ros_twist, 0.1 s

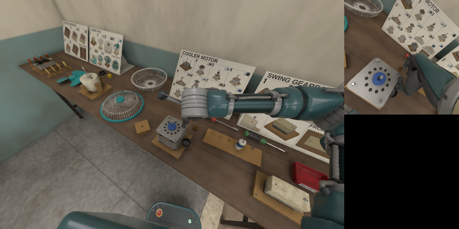R 450 19 144, -7 12 -99, 97 -20 -9, 11, tips 17 29 107, 17 65 108, 6 44 72, -10 40 64, -21 39 57. Base. Camera 130 13 564, 63 13 -76, 20 -98 0

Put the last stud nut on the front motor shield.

twist: {linear: {x: -0.004, y: -0.075, z: 0.188}, angular: {x: -0.03, y: -0.24, z: 0.45}}
gripper: {position: 0.011}
thumb: {thumb_x: 0.000, thumb_y: 0.000, thumb_z: 0.000}
index: {index_x: 0.000, index_y: 0.000, index_z: 0.000}
middle: {middle_x: 0.000, middle_y: -0.005, middle_z: 0.020}
ring: {ring_x: 0.000, ring_y: 0.012, ring_z: 0.012}
little: {little_x: 0.000, little_y: 0.000, little_z: 0.000}
cmd_vel: {linear: {x: 0.000, y: 0.000}, angular: {z: 0.00}}
